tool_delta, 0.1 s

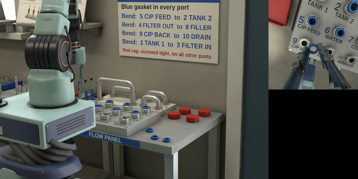R -240 423 1679, 1 100 -1, 100 -1 4, 26. Base. Camera 527, -1 24 97, 100 2 0

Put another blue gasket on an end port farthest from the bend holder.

R509478516501500502474 B500500500
